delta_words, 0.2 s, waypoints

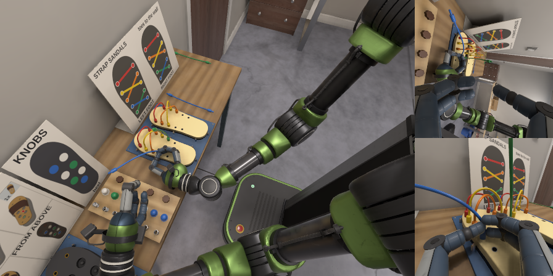R -154 713 345, -58 2 82, 80 -18 57, 0, tips 0 -6 129, 12 5 131, -12 9 131. L -150 522 155, 5 34 94, 3 -94 34, 27, tips 0 23 129, 12 -22 131, -12 -21 131. Base. Camera 1586, 3 87 49, 100 -3 0

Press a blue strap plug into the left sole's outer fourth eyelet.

R right 1 down 4 tipaway 0 open 1t500505497i500495497m500494498 L right 0t500500500i500500500m500499500
